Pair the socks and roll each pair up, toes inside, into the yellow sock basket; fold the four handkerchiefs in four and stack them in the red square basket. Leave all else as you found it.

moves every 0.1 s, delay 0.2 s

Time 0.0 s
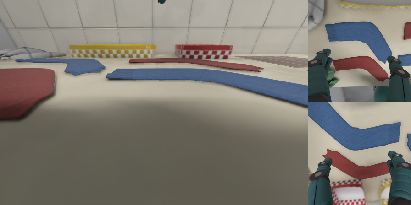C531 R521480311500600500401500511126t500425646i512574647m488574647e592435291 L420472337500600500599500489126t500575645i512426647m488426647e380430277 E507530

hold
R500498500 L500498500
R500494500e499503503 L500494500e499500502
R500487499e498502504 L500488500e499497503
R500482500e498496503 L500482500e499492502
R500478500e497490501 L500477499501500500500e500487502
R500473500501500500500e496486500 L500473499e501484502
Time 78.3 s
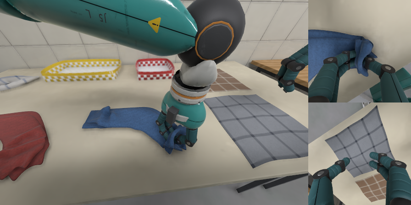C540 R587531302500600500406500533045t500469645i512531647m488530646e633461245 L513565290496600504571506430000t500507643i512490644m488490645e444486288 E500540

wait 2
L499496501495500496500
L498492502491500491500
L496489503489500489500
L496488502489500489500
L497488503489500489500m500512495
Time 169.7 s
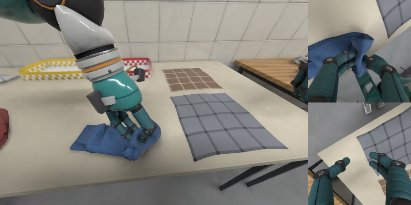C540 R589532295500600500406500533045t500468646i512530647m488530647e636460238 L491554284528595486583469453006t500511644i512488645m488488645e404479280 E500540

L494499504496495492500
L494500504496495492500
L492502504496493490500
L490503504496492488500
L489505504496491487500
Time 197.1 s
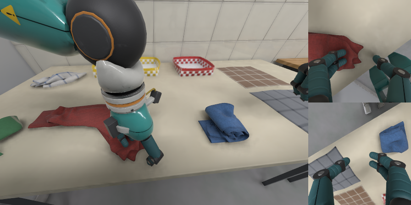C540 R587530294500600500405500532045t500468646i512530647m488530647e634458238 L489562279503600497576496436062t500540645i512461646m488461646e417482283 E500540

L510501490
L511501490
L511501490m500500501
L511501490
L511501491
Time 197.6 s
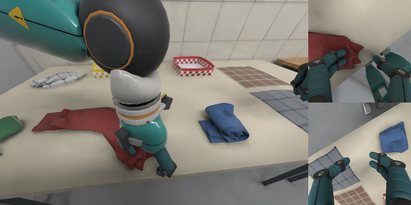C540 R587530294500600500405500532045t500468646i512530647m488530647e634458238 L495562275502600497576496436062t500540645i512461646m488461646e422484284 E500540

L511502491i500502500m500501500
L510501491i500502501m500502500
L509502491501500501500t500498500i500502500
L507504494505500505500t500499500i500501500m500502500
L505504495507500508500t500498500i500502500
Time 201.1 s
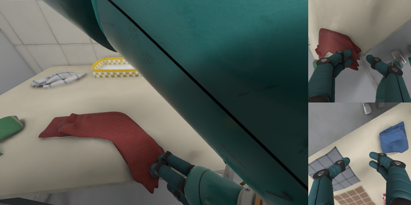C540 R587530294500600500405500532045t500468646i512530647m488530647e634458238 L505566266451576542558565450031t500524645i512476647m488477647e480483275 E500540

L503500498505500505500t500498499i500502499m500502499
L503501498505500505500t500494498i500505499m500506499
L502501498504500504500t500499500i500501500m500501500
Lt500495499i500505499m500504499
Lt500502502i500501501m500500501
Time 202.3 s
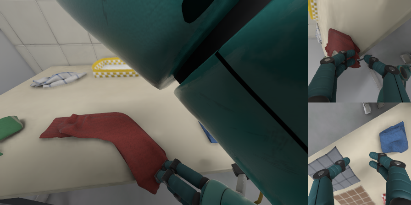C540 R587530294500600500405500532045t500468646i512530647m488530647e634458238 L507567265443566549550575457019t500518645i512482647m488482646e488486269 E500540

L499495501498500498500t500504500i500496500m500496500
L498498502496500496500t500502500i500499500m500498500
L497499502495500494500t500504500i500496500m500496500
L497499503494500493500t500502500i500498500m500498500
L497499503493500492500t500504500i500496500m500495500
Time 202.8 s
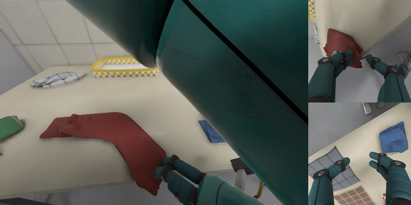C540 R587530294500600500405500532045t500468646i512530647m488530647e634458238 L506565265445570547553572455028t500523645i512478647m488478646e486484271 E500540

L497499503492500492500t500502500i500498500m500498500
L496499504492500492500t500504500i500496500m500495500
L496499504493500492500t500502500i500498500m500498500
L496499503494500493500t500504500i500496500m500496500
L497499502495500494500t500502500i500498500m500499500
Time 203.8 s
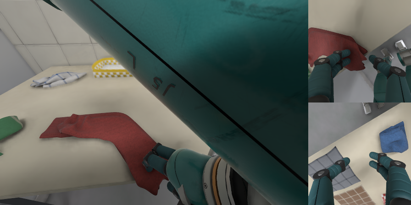C540 R587530294500600500405500532045t500468646i512530647m488530647e634458238 L504565268465589530567547442043t500530645i512471647m488471647e467479282 E500540

hold
hold
L500501500501500502500t500499500i500502500m500502500
L501501499503500504500t500497500
L502501498505500505500t500493499i500506499m500506499
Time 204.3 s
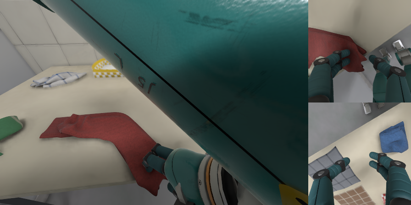C540 R587530294500600500405500532045t500468646i512530647m488530647e634458238 L504566268466590529568545442044t500530645i512470647m488470647e466479283 E500540

L503501498505500505500t500499500i500502500m500502500
L503501498504500505500t500496499i500505499m500504499
L502501498504500505500t500491498i500509498m500508499
L502501498505500505500t500485496i500513497m500512497
L503501498505500505500t500487496i500512497m500511497
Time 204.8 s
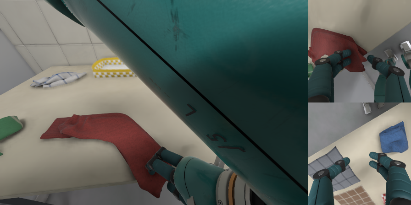C540 R587530294500600500405500532045t500468646i512530647m488530647e634458238 L505567267458584536563555445035t500526645i512474646m488473646e473481280 E500540

L503501498504500505500t500490497i500511498m500510498
L503501497504500505500t500494498i500509498m500509498
L502502497504500505500t500496499i500508498
L502502498504500505500t500496500i500508499m500507499
L503503498504500504500
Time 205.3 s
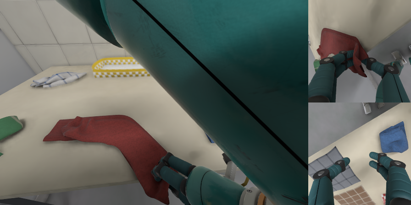C540 R587530294500600500405500532045t500469646i512530647m488530647e634458238 L506566266450576543557566451008t500509640i512485644m488485644e481483275 E500540

L503503498504500504500
Lt500501501i500506499m500504500
Lt500503502i500504499m500503500
L500502499t500504503i500503500m500502501
Lt500505503i500502500m500501501
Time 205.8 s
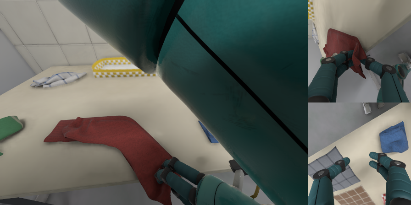C540 R587530294500600500405500532045t500468646i512530647m488530647e634458238 L506567265445569547552573455005t500507641i512486645m488486645e486485271 E500540

Lm500501500
L500501501499500499500t500499500i500505499m500504499
L499496502496500496500t500491496i500510497m500509497
L499493503494500494500t500484492i500516494m500515494
L499495503495500495500t500485492i500515494m500514494
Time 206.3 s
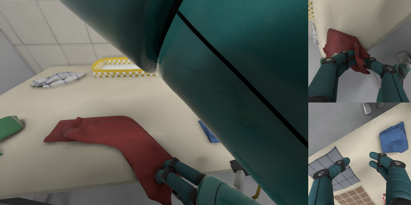C540 R587530294500600500405500532045t500468646i512530647m488530647e634458238 L507566265446570547553572454009t500511644i512485646m488486646e486485271 E500540

L499497501497500497500i500513495
L499497501498500497500t500490495i500510496m500508497
L499497502498500497500t500493498i500507498m500506499e496491505
L499497502498500498500t500495498i500505498m500504499e497491504
L499496502497500497500t500499500i500502500m500501500
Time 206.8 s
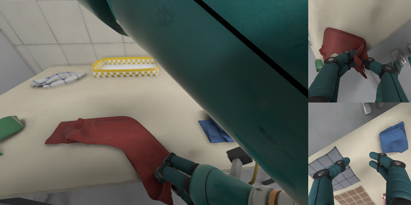C540 R587530294500600500405500532045t500468646i512530647m488530647e634458238 L506564266452577541558564450000t500507642i512491645m488491644e481481276 E500540

L498495502495500494500t500500501i500501500
L498494501492500491500t500499500m500501500
L498493501491500490500t500498499i500503499m500502499
L498494501492500491500t500496499i500504499m500503499
L499497501495500495500t500496499m500504499
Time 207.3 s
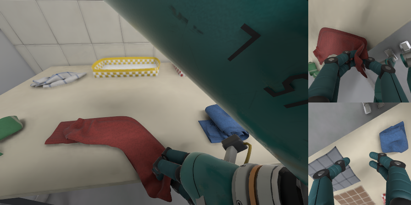C540 R587530294500600500405500532045t500468646i512530647m488530647e634458238 L506561267461585534565552444001t500509644i512490645m488491645e474477280 E500540

Lt500495498i500505498
Lt500494498m500505499
Li500506498m500505498
L500500500499500499500
L499498501496500495500m500506498
L498496501492500491500t500494497
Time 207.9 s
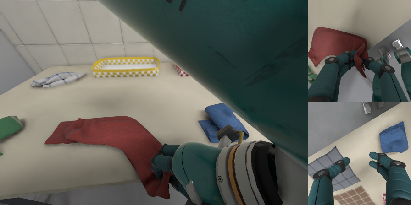C540 R587530294500600500405500532045t500468646i512530647m488530647e634458238 L505560267466590529568544441000t500508644i512491646m488491646e467475283 E500540

L498495502490500489500
L498495502489500488500t500493497i500506498
L498495502489499488500
L497496502489499488500
L496496503490500488500
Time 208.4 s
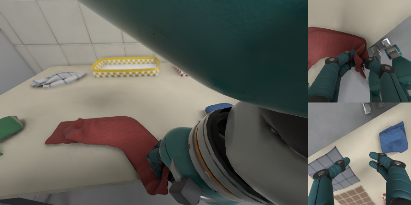C540 R587530294500600500405500532045t500468646i512530647m488530647e634458238 L505558267481597516573525437000t500508644i512491646m488492646e454473287 E500540

L495497504490500488500
L495498505489500488500
L495498505488500488500
L494498506489500487500
L494498506489500487500
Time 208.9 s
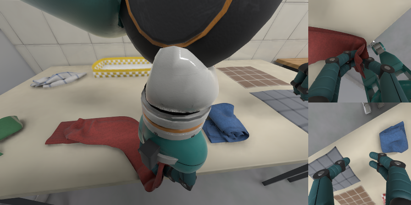C540 R587530294500600500405500532045t500468646i512530647m488530647e634458238 L503557268503600497576496435000t500508644i512491646m488492646e433475287 E500540

L493499505489500488500i500506498
L494500506489500488500
L494502506491500489500
L494504506492500491500
L494505505493500492500
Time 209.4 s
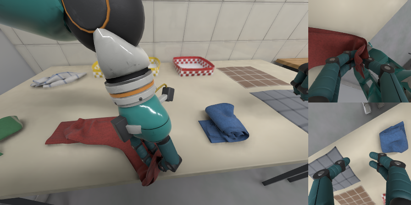C540 R587530294500600500405500532045t500468646i512530647m488530647e634458238 L501556271526594477571466439000t500508644i512492646m488492646e414480283 E500540

L494506506493500492500
L494506506493500491500
L494506506493500492500
L494507505493500492500
L494506505494500492500
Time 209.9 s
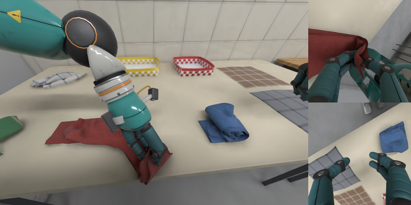C540 R587530294500600500405500532045t500468646i512530647m488530647e634458238 L497558274541585465564447445000t500508644i512492646m488492646e405486277 E500540

L496504503496500495500
L498502502
L500501500
hold
hold
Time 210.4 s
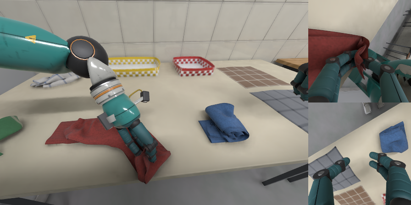C540 R587529294500600500405500532045t500468646i512530647m488530647e634458238 L495561276549577458558436450000t500508644i512492646m488492646e402492273 E500540

hold
L499500501502500503500
L497500503505500506500
L495500504507500508500
L495500505508500509500
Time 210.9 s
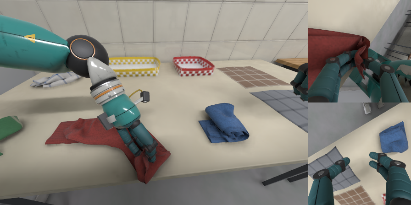C540 R587530294500600500405500532045t500468646i512530647m488530647e634458238 L495561276547579460560439448000t500508644i512492646m488492646e402491274 E500540

L495500504508500509500
L497500503507500508500e507484508
L498501501508500509500
L500500500509500511500
L500500499508500510500
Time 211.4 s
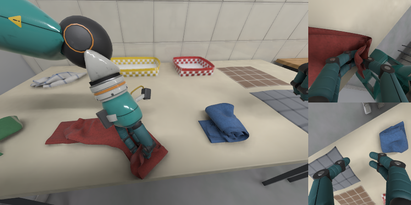C540 R587530294500600500405500532045t500468646i512530647m488530647e634458238 L492561278533590472568456441000t500508644i512492646m488492646e405484277 E500540

L500500500508500509500
L500501500507500508500
L501501500507500508500
L501501499508500510500t500495498i500504498m500504498
L500500499509500511500t500501500i500499500m500499500
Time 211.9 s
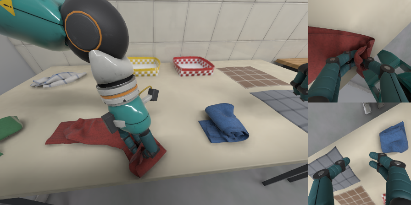C540 R587530294500600500405500532045t500468646i512530647m488530647e634458238 L492561278517597485574477436000t500508644i512492646m488492646e412478282 E500540

L499500501507500508500t500505501i500496500m500496501
L498500502505500505500t500507501i500494500m500494500
L498500501503500503500t500509501i500493500m500493500
L498500501503500503500t500508501i500495500m500495500
L498500502503500504500t500510501i500495501m500495501
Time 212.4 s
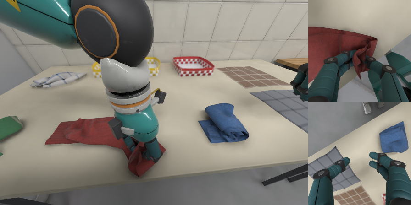C540 R587530294500600500405500532045t500468646i512530647m488530647e634458238 L491561279503600497576496435009t500513645i512488646m488488646e420475285 E500540

L498500502503500504500t500509500i500495500m500495500
L498500502502500503500t500509500i500495500m500495500
L498500501502500503500t500508500i500495500m500495500
L498500502503500503500t500508500i500495500m500495500
L498500502503500503500t500509500i500494500m500494500
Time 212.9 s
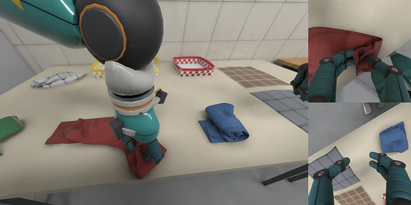C540 R587530294500600500405500532045t500468646i512530647m488530647e634458238 L490561280497600502576503435028t500525645i512480646m488480646e423474286 E500540

L498500501503500503500t500508500i500495500m500495500
L499500501503500503500t500508500i500493500m500493500
L501495499t500506500i500495500m500495500
L502490497499500500500t500508500i500494500m500494500
L504485496498500499500
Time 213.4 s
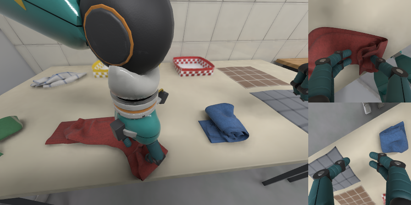C540 R587530294500600500405500532045t500469646i512530647m488530647e634458238 L489561281492599507575510435046t500535645i512472647m488472646e426473287 E500540

L505482495498500498500t500502500i500494500m500494500
L505483495499500498500t500498501
L504486496498500498500t500497501
L503492498
hold
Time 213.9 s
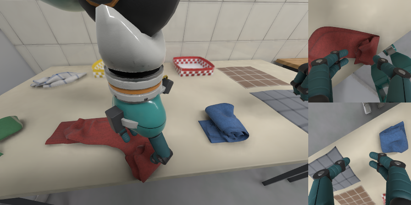C540 R587530294500600500405500532045t500468646i512530647m488530647e634458238 L491553278495600504576507435057t500539645i512465647m488465646e426469287 E500540

L500500500t500499500
hold
L501501499
L505504496
L509508492i500499500m500499500
L511509490
L511510490500500499500
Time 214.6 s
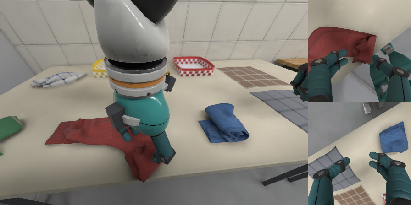C540 R587530294500600500405500532045t500469646i512530647m488530647e634458238 L493552277496600503576505435056t500537646i512464646m488464646e426469287 E500540

L510510491
L509509492499500499500
L507508494
L504508496t500501500
L502508498499500499500
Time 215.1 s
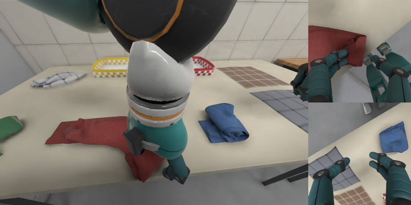C540 R587530294500600500405500532045t500468646i512530647m488530647e634458238 L498557272497600503576504435057t500537646i512464646m488464646e432474287 E500540

L501507499
hold
L500501500
hold
hold
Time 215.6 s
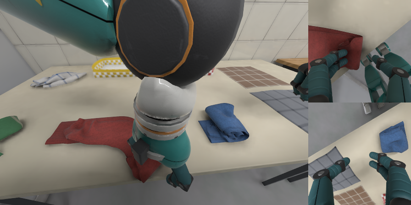C540 R587530294500600500405500532045t500468646i512530647m488530647e634458238 L500560271498600502576503435058t500538646i512464646m488464646e433477287 E500540

hold
L500501500
L500502500
hold
L500502500
hold
L500502500
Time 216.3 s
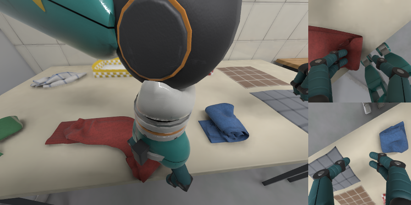C540 R587530294500600500405500532045t500469646i512530647m488530647e634458238 L500561271498600502576503435058t500538646i512464646m488464646e433477287 E500540

Li500499500
Lm500499500
L500501500
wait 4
L500501499
L503501497501500500500m500499501
L506501494i500499501
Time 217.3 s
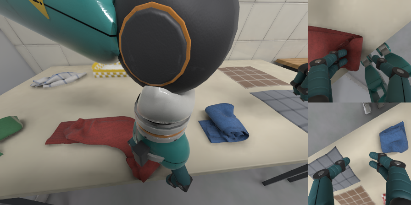C540 R587530294500600500405500532045t500468646i512530647m488530647e634458238 L500562271498600502576503435058t500538646i512463646m488463646e434477287 E500540

L508501493501500501500
L508501493502500502500t500499500
L507503494504500505500t500496499i500504499m500504499
L506504495507500507500t500499500i500503500m500503500
L506504495508500509500t500496499i500503499m500503499
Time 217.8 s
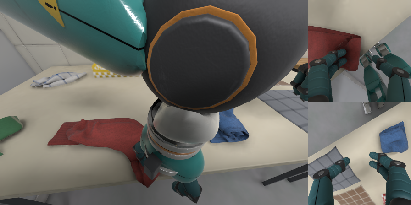C540 R587530294500600500405500532045t500468646i512530647m488530647e634458238 L503562268495600505576507435060t500538646i512461647m488461647e438478287 E500540

L505504495508500509500t500500501i500502500m500502500
L505504495508500509500t500497500i500503500m500503500
L505504495509500510500t500500501i500501500m500501500
L505504496509500510500t500501500i500502500m500502500
L505504496508500509500t500499500i500501500m500501500
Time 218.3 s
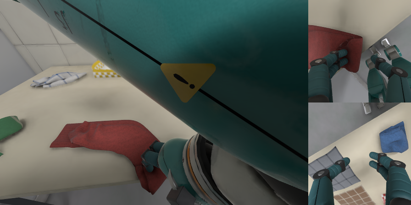C540 R587530294500600500405500532045t500469646i512530647m488530647e634458238 L505564266478596519573529438053t500534646i512464647m488464647e455479286 E500540

L505505495508500509500t500500499i500503500m500503500
L505504495508500509500t500497500i500505500m500505500
L502503498507500508500t500496500i500503500m500503500
L500502500506500507500t500490498i500507499m500507499
L498501501506500507500t500499500i500501500m500501500
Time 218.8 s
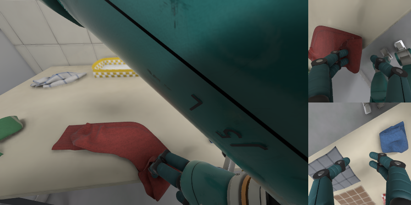C540 R587530294500600500405500532045t500468646i512530647m488530647e634458238 L508566264462586533566550444050t500533645i512466647m488467647e472482280 E500540

L498501502507500508500t500494499i500506499m500506499
L498501502508500508500t500499501i500503500m500503500
L498501502508500508500t500496500i500504500m500505500
L498501502506500507500t500498501i500504501m500504501
L498501502505500506500i500504500m500504500
